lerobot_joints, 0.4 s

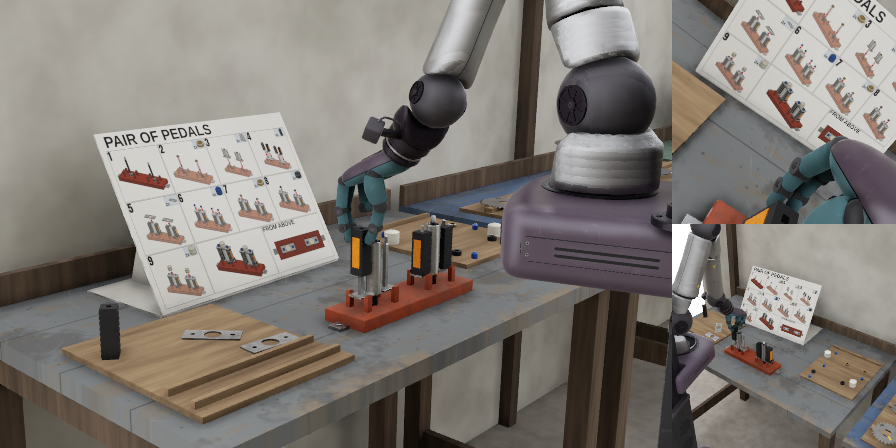R joints 38 25 30 142 31 -25 -28, 402 -54 935, 2 3 -100, 95 -31 1, 17, tips 15 29 124, 24 61 126, 6 61 125, -10 42 56, -22 42 51. Torso joints 736. Base. Camera -82 1117 1261, 40 -89 -24, -91 -41 1
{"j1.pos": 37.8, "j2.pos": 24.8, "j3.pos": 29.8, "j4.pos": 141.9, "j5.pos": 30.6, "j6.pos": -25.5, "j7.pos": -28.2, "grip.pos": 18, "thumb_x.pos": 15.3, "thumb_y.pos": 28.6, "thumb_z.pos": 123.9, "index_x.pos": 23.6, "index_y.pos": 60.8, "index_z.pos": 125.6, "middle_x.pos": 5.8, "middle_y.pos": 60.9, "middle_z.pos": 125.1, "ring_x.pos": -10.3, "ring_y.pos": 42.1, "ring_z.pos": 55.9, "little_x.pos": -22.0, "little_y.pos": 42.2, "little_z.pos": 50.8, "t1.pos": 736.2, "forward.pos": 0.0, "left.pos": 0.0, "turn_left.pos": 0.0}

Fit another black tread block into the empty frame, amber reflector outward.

{"j1.pos": 37.7, "j2.pos": 33.3, "j3.pos": 29.2, "j4.pos": 141.5, "j5.pos": 26.3, "j6.pos": -33.2, "j7.pos": -26.6, "grip.pos": 2, "thumb_x.pos": 15.3, "thumb_y.pos": 41.6, "thumb_z.pos": 120.9, "index_x.pos": 22.6, "index_y.pos": 51.8, "index_z.pos": 122.6, "middle_x.pos": 5.5, "middle_y.pos": 54.0, "middle_z.pos": 122.3, "ring_x.pos": -10.6, "ring_y.pos": 42.4, "ring_z.pos": 55.8, "little_x.pos": -21.5, "little_y.pos": 41.8, "little_z.pos": 51.0, "t1.pos": 736.2, "forward.pos": 0.0, "left.pos": -0.1, "turn_left.pos": 0.0}
